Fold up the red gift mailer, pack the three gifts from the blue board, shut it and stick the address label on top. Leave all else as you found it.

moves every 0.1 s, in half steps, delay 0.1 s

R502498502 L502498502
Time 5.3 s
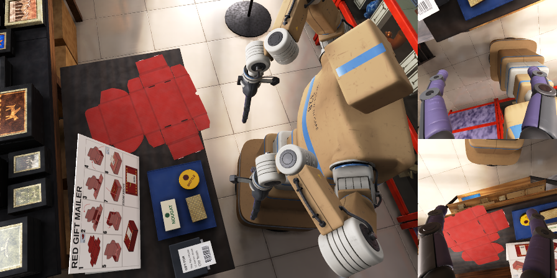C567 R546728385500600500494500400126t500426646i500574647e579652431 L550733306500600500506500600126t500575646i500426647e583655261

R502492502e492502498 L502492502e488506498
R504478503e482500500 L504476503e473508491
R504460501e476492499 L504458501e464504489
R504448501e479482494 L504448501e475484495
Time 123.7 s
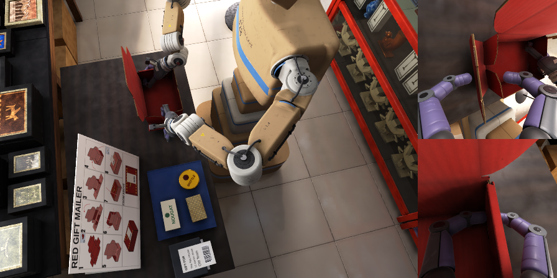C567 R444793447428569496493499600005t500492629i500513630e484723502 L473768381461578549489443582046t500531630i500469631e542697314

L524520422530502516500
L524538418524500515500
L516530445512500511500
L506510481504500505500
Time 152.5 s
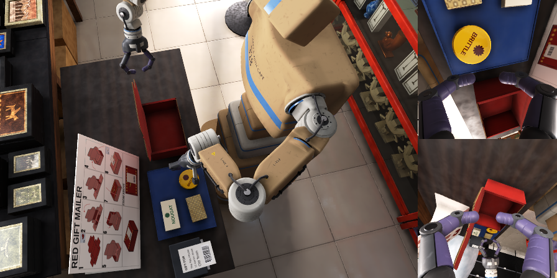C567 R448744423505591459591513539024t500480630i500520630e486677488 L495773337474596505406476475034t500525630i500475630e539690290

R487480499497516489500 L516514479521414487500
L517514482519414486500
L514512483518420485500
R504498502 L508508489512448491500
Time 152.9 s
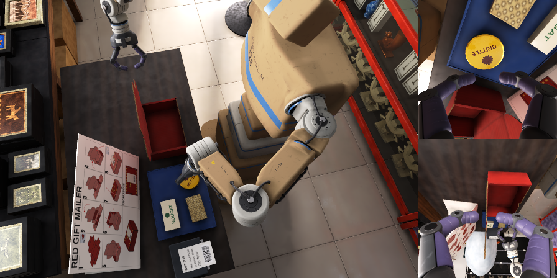C567 R443740422511588454597499523024t500480630i500520630e486674480 L498777333481598507436492424034t500525630i500475630e542694288

L505502496504478497500
L502498501500496500500
hold
hold
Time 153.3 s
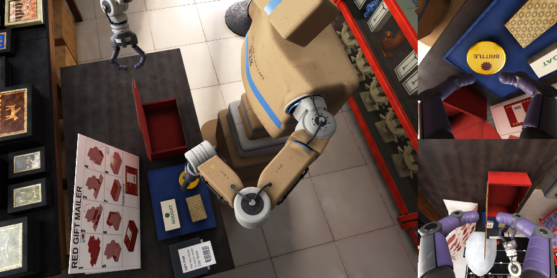C567 R443740422511588454597500523024t500480630i500520630e486674479 L499778331483598507456499410034t500525630i500475630e543695287

hold
hold
R506500501 L503496499
hold
R506500501
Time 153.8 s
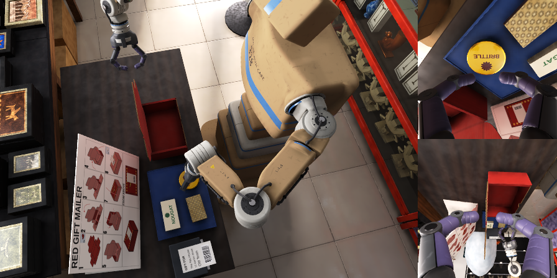C567 R443740422511588454597500523024t500480630i500520630e486674480 L499778331483598507455499410034t500525630i500475630e543695287

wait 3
Lt500502503i500498503
Lt500511510i500488511
Lt500529517i500471517
Lt500540514i500463514
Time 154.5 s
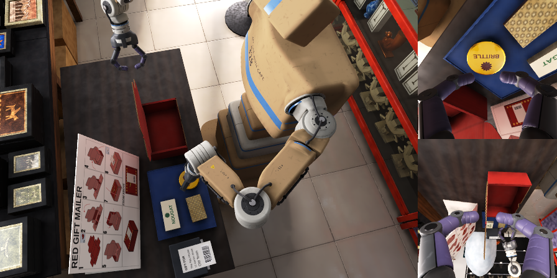C567 R443740422511588454597500523024t500480630i500520630e486674480 L499778331483598507455499410041t500529634i500471634e543695287

Lt500532507i500468507
Lt500521499i500479500
Lt500510498i500489498
hold
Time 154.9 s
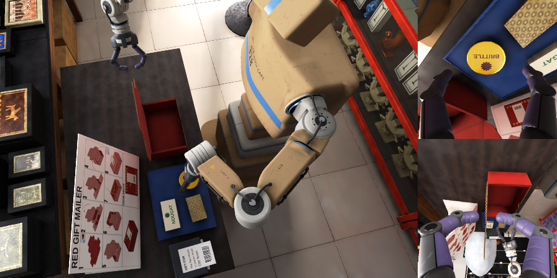C567 R443740422511588454597500523024t500480630i500520630e486674480 L499778331483598507455499410121t500569647i500431648e543695287

hold
Lt500501500
L502498501t500496500i500505500
L502506501t500494500i500506500
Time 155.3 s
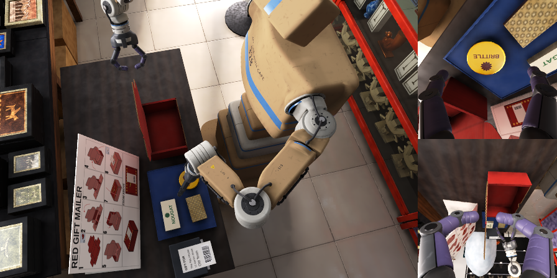C567 R443740422511588454597500523024t500480630i500520630e486674480 L499778331483598507455499410126t500575646i500427646e543695287

L502514501
L502518501t500496500i500505500e495506504
L502518501t500497500i500505500
L502518501500500500500t500497500i500505500
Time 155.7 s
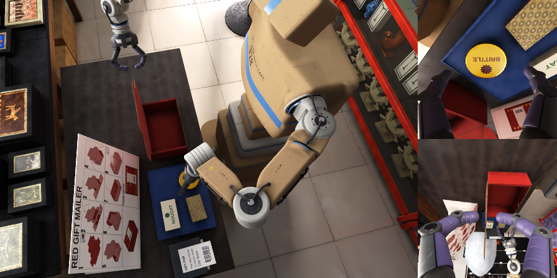C567 R443740422511588454597500523024t500480630i500520630e486674480 L499781331483598507455499410116t500568646i500434647e543696287

L503518504t500497500i500505500
L501518503t500497500i500505500
L502518501501500498500t500497500i500505500
L502520501t500497500i500505500
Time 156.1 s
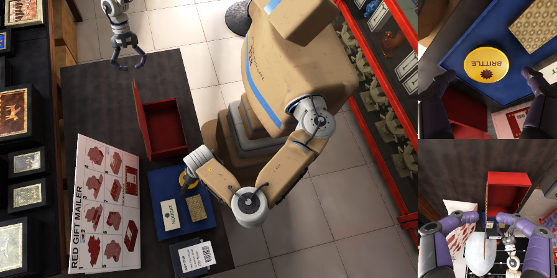C567 R443740422511588454597500523024t500480630i500520630e486674480 L498786331484598508455499410106t500563646i500441647e542698288

L502518501500498500500t500497500i500505500
L502510501t500496500i500505500
Lt500496500i500505500
Lt500496500i500505500
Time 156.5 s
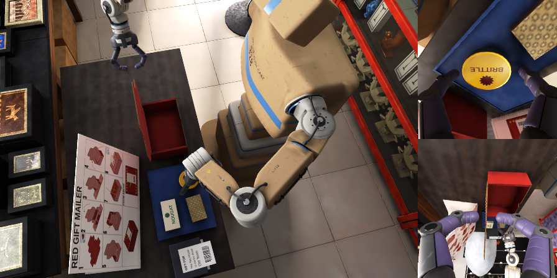C567 R443740422511588454597500523024t500480630i500520630e486674480 L498789331484598508456500410096t500559646i500446647e542701288

Lt500496500i500505500
Lt500496500i500505500
Lt500496500i500505500
Lt500496500i500505500
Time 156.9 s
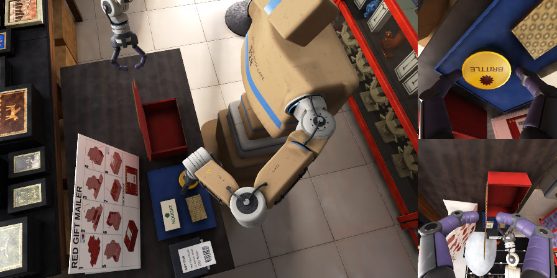C567 R443740422511588454597500523024t500480630i500520630e486674480 L498789331484598508456500410086t500554646i500452646e542701288

Lt500496500i500505500
Lt500496500i500505500
L502498501t500496500i500505500
Lt500496500i500505500
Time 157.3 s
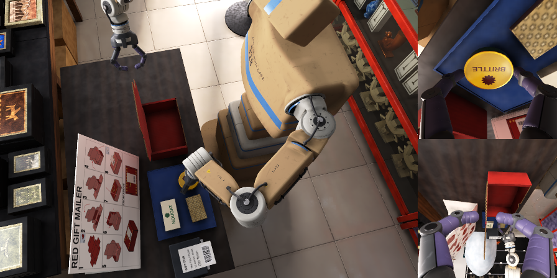C567 R443740422511588454597500523024t500480630i500520630e486674480 L498789331484598508456500410076t500549646i500456646e542701288

Lt500499500i500503500
Lt500495500i500509500
Lt500491500i500515499
Lt500489500i500516498
Lt500487500i500517498
L502492501t500487499
L497456505500498500500
L490414510500492500500
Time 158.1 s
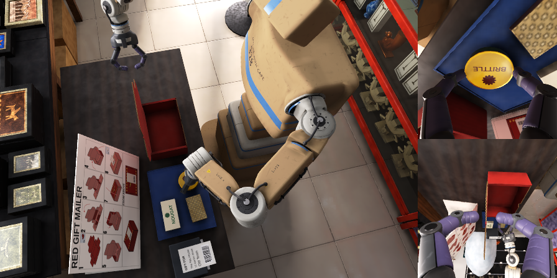C567 R443740422511588454597500523024t500480630i500520630e486674480 L498788331484598508456500410073t500548646i500459647e542701288

L469400524500474500500e466428529
Re499502493 L447410542501458498500e445414559
L436434563499452497500e432420586
L437454582498454499500e432442604
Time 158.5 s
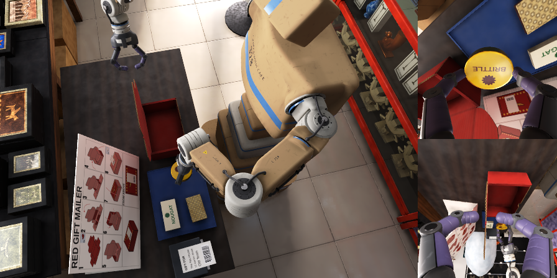C567 R443740422511588454597500523024t500480630i500520630e486674480 L490770337483599505476501403073t500548646i500458647e536687293

L444472597499458502500e437462614
L453486606499464502500e444484618
L460494610500470500500e454496621
L464498611502472501500e465500627
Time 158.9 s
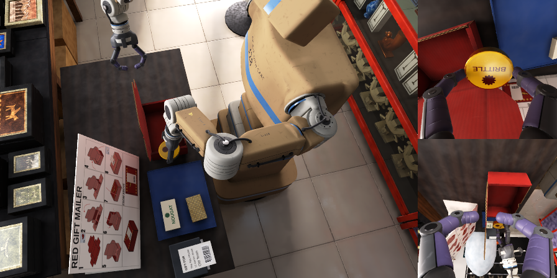C567 R443740422511588454597500523024t500480630i500520630e486674480 L479766357483599499504500400073t500548646i500458647e523678316

L465500609501472503500e476506631
L465498606501474503500e487514636
L478498573501484503500
L493496530501494503500
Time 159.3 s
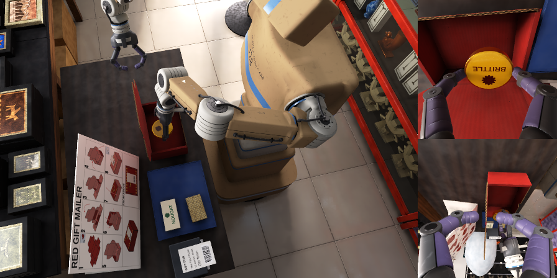C567 R443740422511588454597500523024t500480630i500520630e486674480 L471766379484599496523500403073t500548646i500458647e518679342

hold
hold
hold
hold
